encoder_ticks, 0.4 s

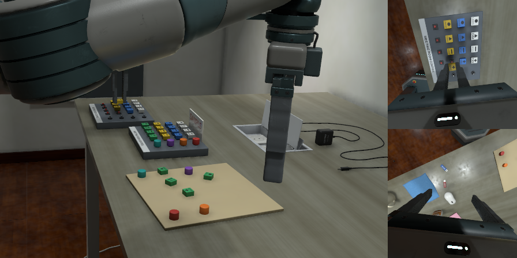R joints 104 44 -87 80 -82 104 -126, 673 -340 284, 0 0 -100, 29 96 0, 128. L joints 75 98 -83 95 92 -82 -77, 377 717 80, 0 0 -100, 96 27 0, 22. Torso joints 611. Base. Camera 491 -1001 534, 9 95 -31, 100 -7 5
3233,2548,1053,2957,1116,3228,612,128,2906,3166,1099,3133,3089,1116,1172,22,611,0,0,2048

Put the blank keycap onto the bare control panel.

3233,2549,1053,2958,1116,3228,612,128,2900,3168,1080,3130,3086,1144,1141,0,611,0,0,2048
